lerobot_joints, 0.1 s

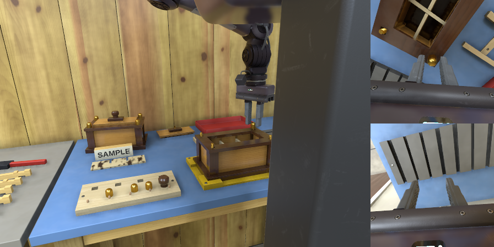R joints 98 62 -124 102 -63 -2 -145, 438 -336 169, 0 1 -100, 100 6 0, 48. L joints 79 -7 -110 73 -69 -5 118, 410 -95 128, 0 0 -100, 80 60 0, 26. Torso joints 935. Base. Camera -297 173 351, 95 -6 -29, -8 -100 -4
{"right_j1.pos": 97.8, "right_j2.pos": 62.0, "right_j3.pos": -123.8, "right_j4.pos": 102.0, "right_j5.pos": -62.6, "right_j6.pos": -1.8, "right_j7.pos": -145.3, "right_grip.pos": 44, "left_j1.pos": 79.4, "left_j2.pos": -6.8, "left_j3.pos": -109.7, "left_j4.pos": 73.3, "left_j5.pos": -69.2, "left_j6.pos": -4.9, "left_j7.pos": 118.0, "left_grip.pos": 24, "t1.pos": 935.1, "forward.pos": 0.0, "left.pos": 0.0, "turn_left.pos": 0.0}

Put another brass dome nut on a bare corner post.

{"right_j1.pos": 97.7, "right_j2.pos": 62.0, "right_j3.pos": -123.8, "right_j4.pos": 102.0, "right_j5.pos": -62.5, "right_j6.pos": -1.8, "right_j7.pos": -145.3, "right_grip.pos": 44, "left_j1.pos": 82.4, "left_j2.pos": -5.4, "left_j3.pos": -107.5, "left_j4.pos": 77.3, "left_j5.pos": -71.9, "left_j6.pos": -3.7, "left_j7.pos": 120.2, "left_grip.pos": 24, "t1.pos": 935.5, "forward.pos": -0.1, "left.pos": -0.2, "turn_left.pos": 0.0}
